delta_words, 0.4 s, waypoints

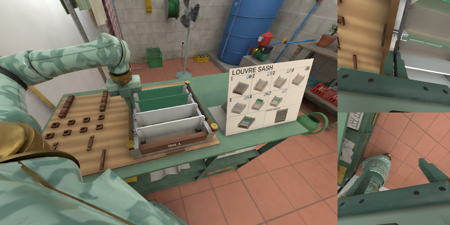R 455 185 -31, 0 100 -1, 85 -1 -53, 110. L -155 335 335, 1 100 -2, 97 -1 23, 4. Base. Head 32 49. Camera 1243, 0 75 66, 100 0 0

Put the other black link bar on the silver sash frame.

R right 0 tipaway 1 L down 2 away 2 tipaway 0 close 4 B500500500 E498500
